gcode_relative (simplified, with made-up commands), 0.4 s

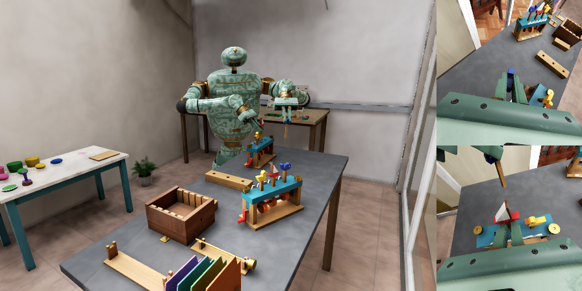R 602 18 177, 54 53 -65, 71 -70 2, 9. L 700 119 239, 69 -21 -69, -27 -96 2, 11. Base. Camera 1808 -407 503, -94 16 -31, 17 98 -4

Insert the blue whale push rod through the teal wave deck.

T1 G91 G1 X0.7 Y0.2 Z-6.1 A0.0 B0.0 C0.0 S0.0
T2 G91 G1 X0.0 Y0.0 Z0.0 A0.0 B0.0 C0.0 S0.3
